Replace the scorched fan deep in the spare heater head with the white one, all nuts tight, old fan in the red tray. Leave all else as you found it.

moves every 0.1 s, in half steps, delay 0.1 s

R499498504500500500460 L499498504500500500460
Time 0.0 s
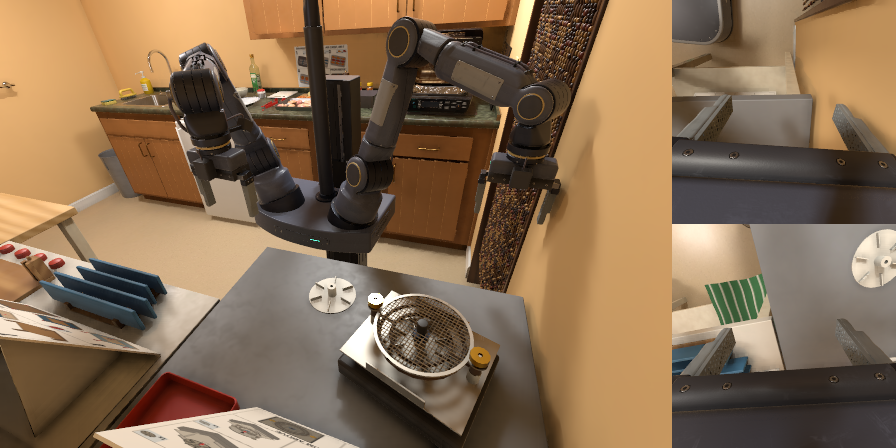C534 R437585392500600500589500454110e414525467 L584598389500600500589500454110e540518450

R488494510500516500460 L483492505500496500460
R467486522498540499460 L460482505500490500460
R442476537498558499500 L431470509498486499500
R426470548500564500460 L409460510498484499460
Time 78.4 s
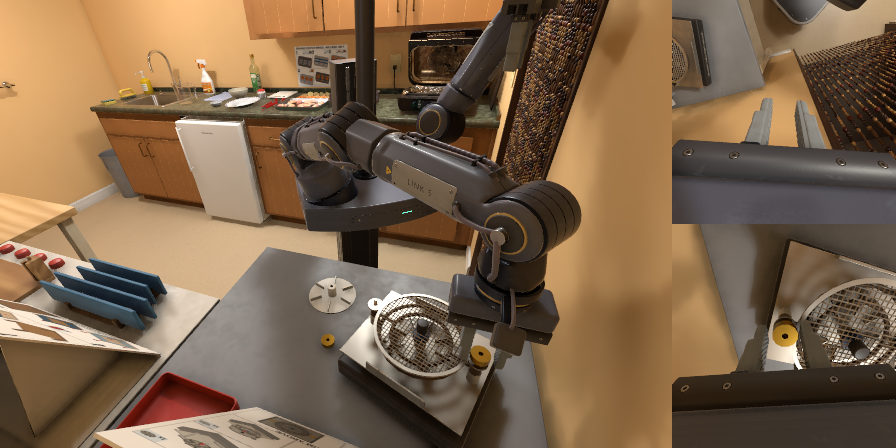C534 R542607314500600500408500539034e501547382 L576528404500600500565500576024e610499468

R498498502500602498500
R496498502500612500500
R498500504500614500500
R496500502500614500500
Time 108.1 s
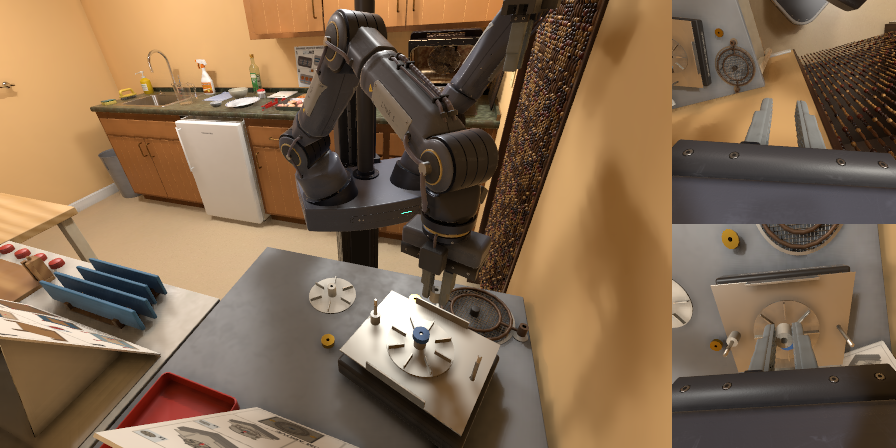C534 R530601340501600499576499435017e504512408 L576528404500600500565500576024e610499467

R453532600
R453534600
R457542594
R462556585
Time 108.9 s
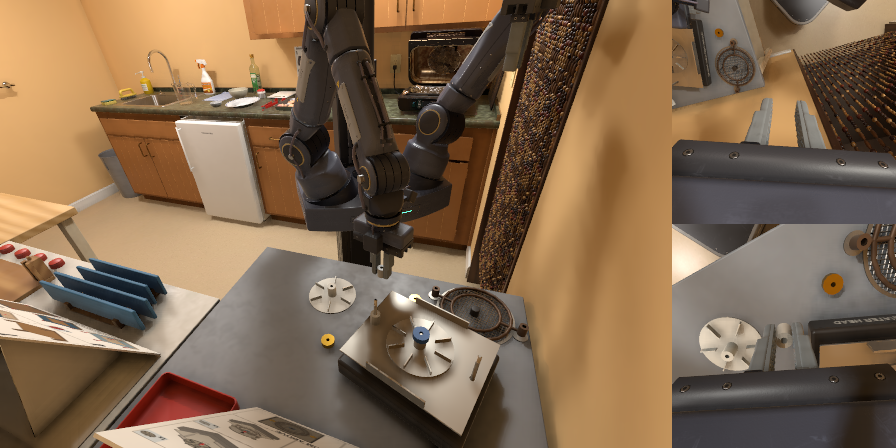C534 R515623373500600500576500435017e498502419 L576528404500600500565500576024e610499467

R498564504
R498536502
R498516500
hold
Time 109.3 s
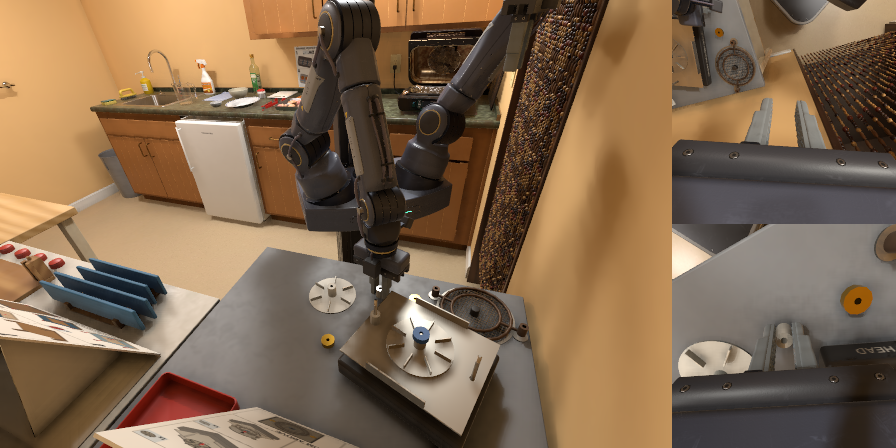C534 R514637374500600500576500435017e503509410 L576528404500600500565500576024e610499467

hold
R500502500500500500521
hold
hold
hold
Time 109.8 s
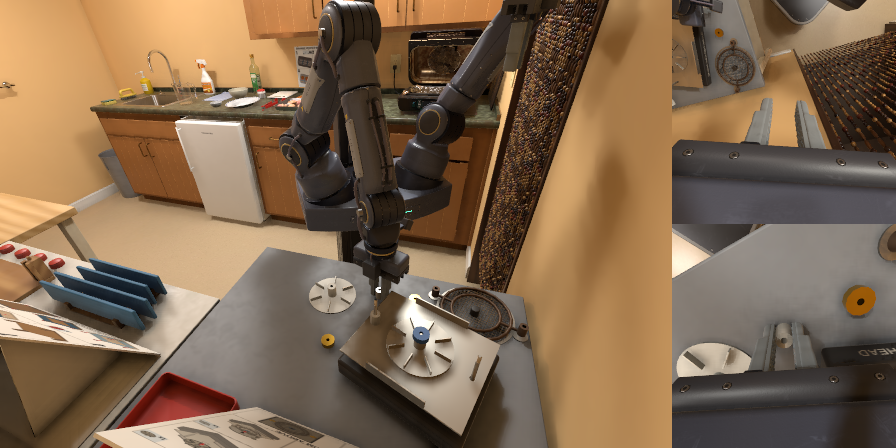C534 R514638374500600500576500435017e503510410 L576528404500600500565500576024e610499467

hold
hold
R500496502
R500480502
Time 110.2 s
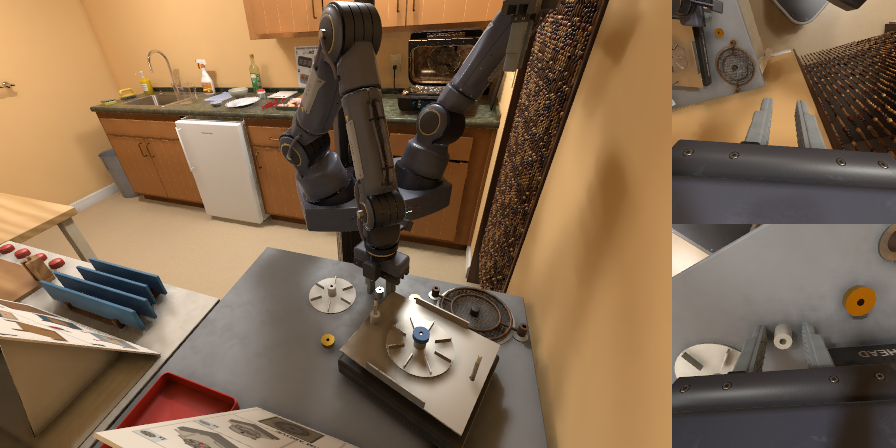C534 R514638374500600500576500435038e503510409 L576528404500600500565500576024e610499467

R498458502
R498430502
R498406500
R496396486
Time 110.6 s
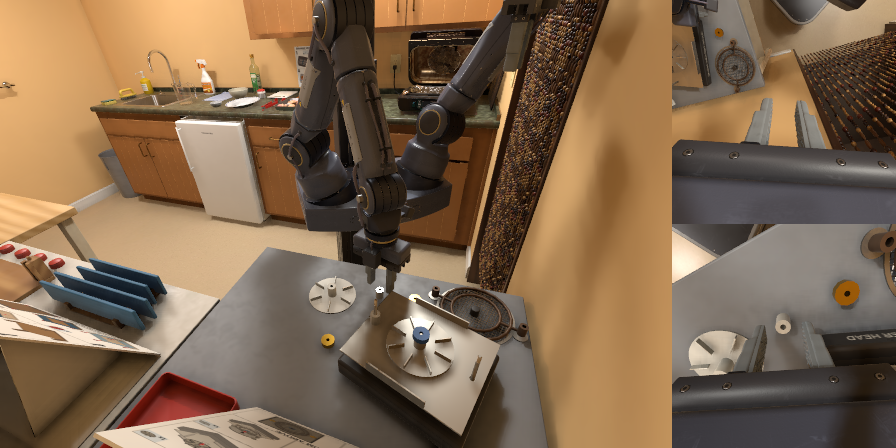C534 R514627374500600500576500435038e500505415 L576528404500600500565500576024e610499467

R490400469
R486416445
R481432424e490502487
R479452408
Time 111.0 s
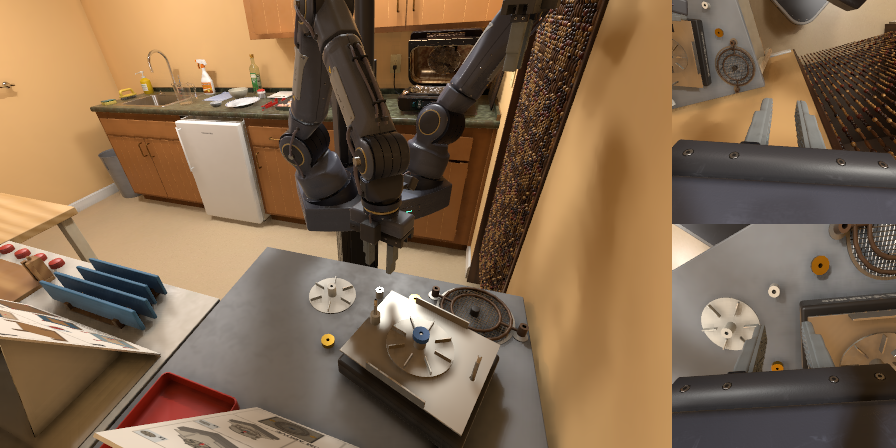C534 R513608366500600500576500435038e493499423 L576528404500600500565500576024e610499467

R478468402
R480482414
R484492431
R489498461
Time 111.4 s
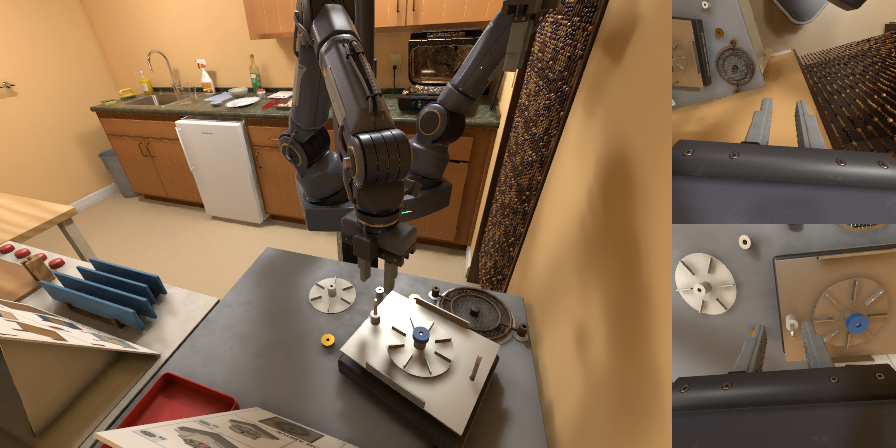C534 R508602346500600500576500435038e493503414 L576528404500600500565500576024e610499467

hold
R500498500
R500498502
hold
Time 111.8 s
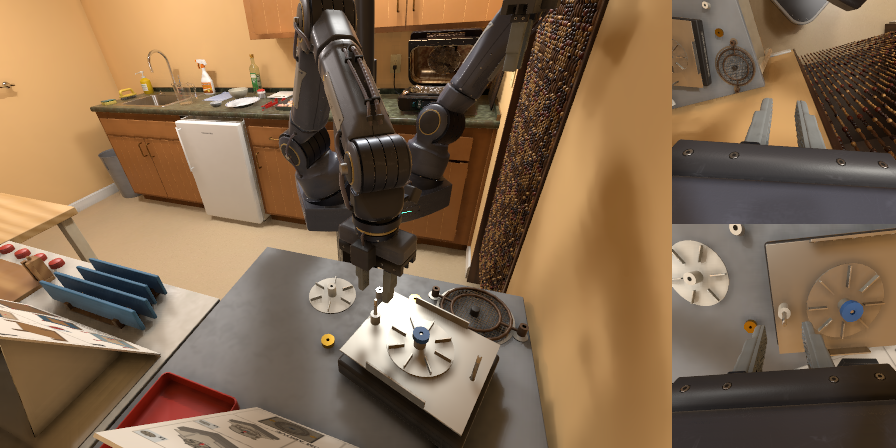C534 R508602343500600500576500435038e493506410 L576528404500600500565500576024e610499468

R498516500
R500540502
R500564502
R498576502
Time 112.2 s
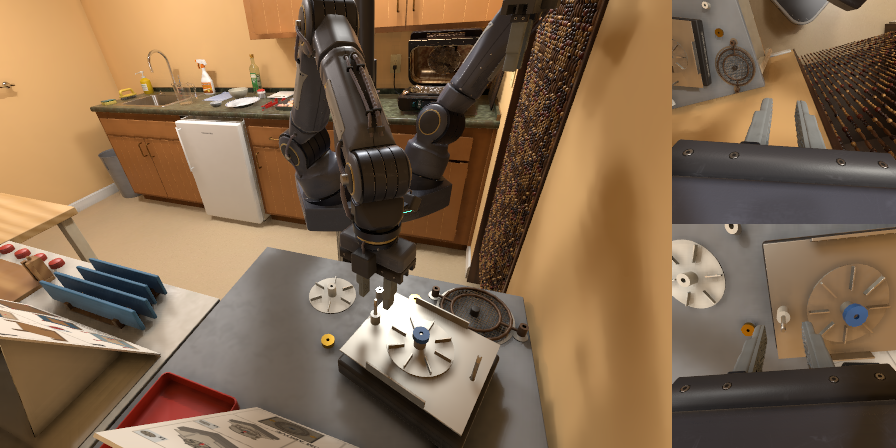C534 R508607343500600500576500435038e494507409 L576528404500600500565500576024e610499467

R498566502
R498544502
R498520502
hold
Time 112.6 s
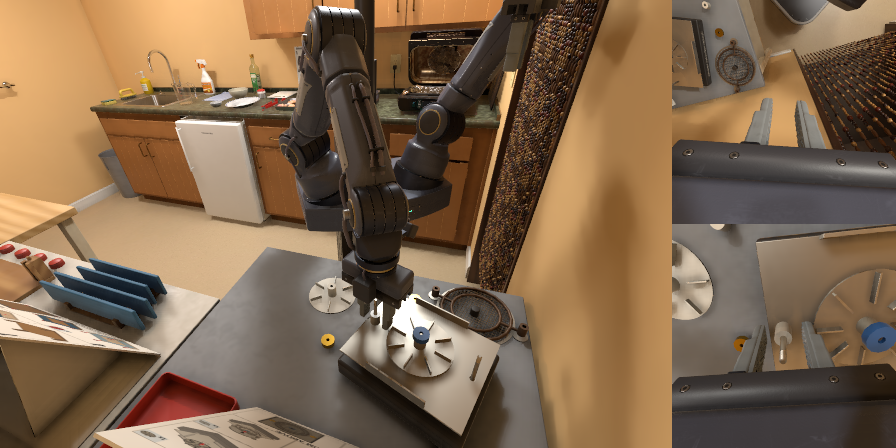C534 R508620343500600500576500435038e496512404 L576528404500600500565500576024e610499467

hold
R500498502500500500462
hold
hold
hold
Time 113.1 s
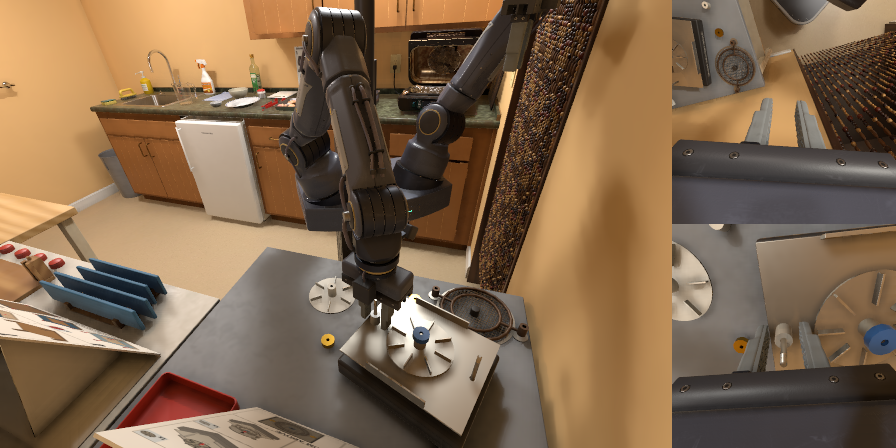C534 R508620343500600500576500435025e496512403 L576528404500600500565500576024e610499468

hold
hold
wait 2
R498478500
R498458500
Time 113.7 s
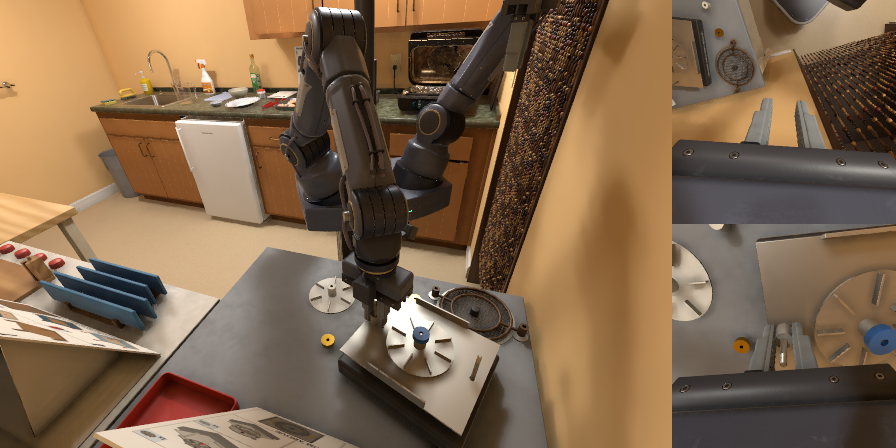C534 R508620343500600500576500435017e496512403 L576528404500600500565500576024e610499467

R498444502
R498440502
R500438502
R499440506
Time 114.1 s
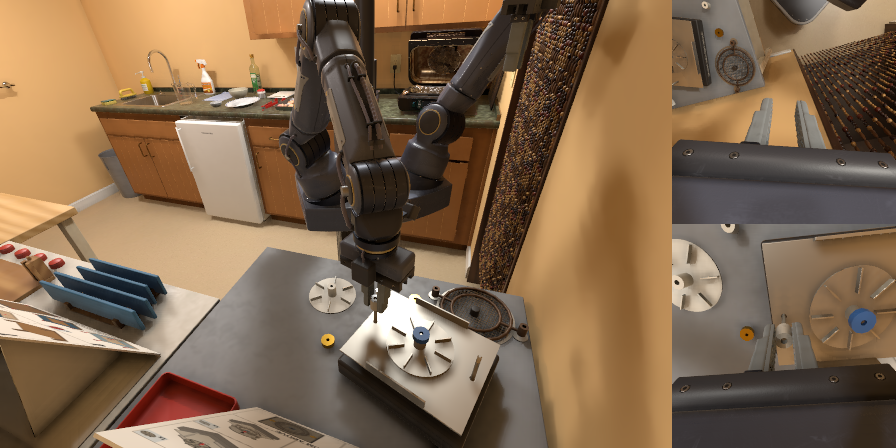C534 R508608343500600500576500435017e494508407 L576528404500600500565500576024e610499468

R500454534
R500476568
R500508589
R501540591
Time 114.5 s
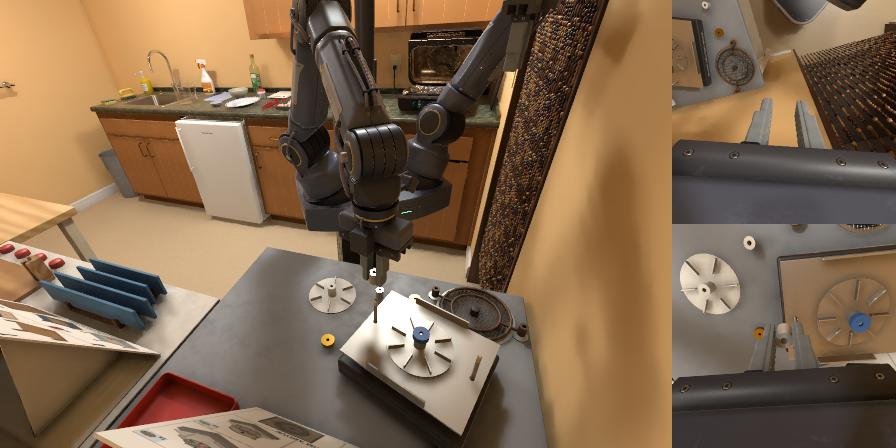C534 R508601352500600500576500435017e491502415 L576528404500600500565500576024e610499467

R501568576500500500500
R501588560
R500598532
R499600512
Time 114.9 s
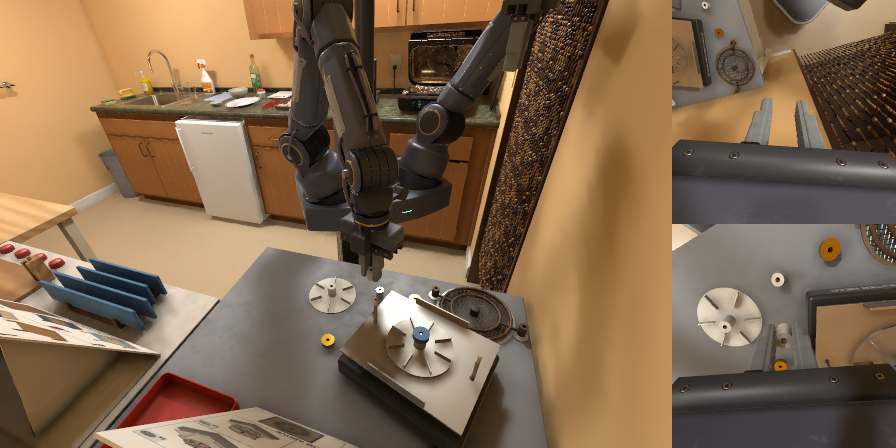C534 R508616366500600500576500435017e492500419 L576528404500600500565500576024e610499467

R498594502
R498578502
R498552502
R498532502
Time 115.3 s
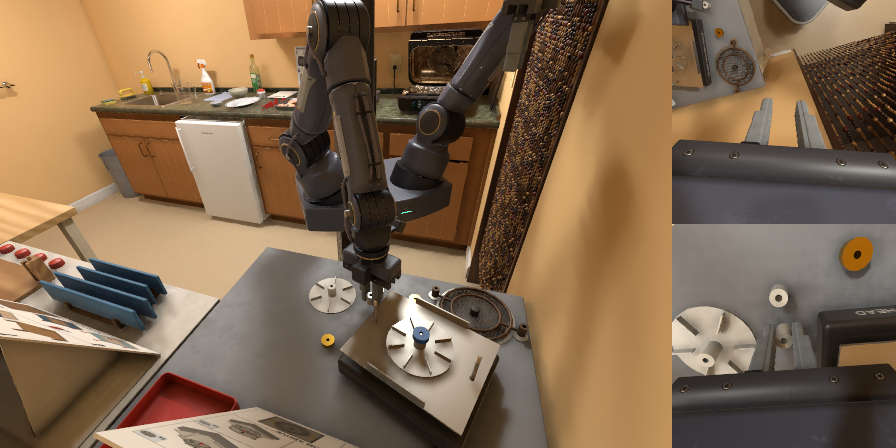C534 R508635367500600500576500435017e498509408 L576528404500600500565500576024e610499467

R500512500
hold
hold
R498500502500500500521
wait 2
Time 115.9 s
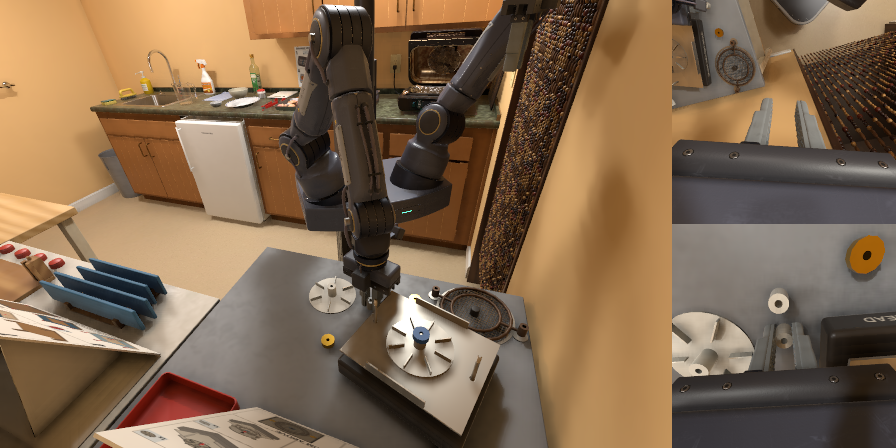C534 R508638367500600500576500435017e499511405 L576528404500600500565500576024e610499467

hold
hold
hold
R500486500
